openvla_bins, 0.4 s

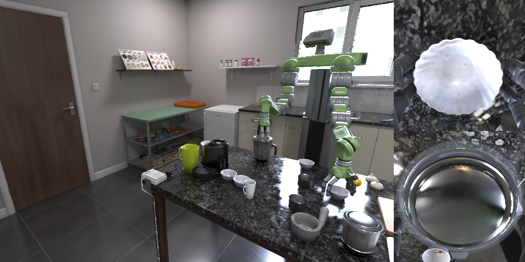R 470 47 1454, 2 96 27, 11 -27 96, 126, tips 19 -77 144, 18 80 143, -18 80 143, -18 -78 144. L 722 312 1047, 1 96 27, -100 1 -2, 106, tips 18 61 147, 18 -60 147, -18 -61 147, -18 61 147. Base. Camera 628, -1 -96 -27

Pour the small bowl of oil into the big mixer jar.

128 128 128 128 128 128 255 128 120 125 128 139 122 128 140 122 128 116 123 128 128 128 128 128 128 215 128 128 128 128 128 128 128 128 128 128 128 128 128 128 128
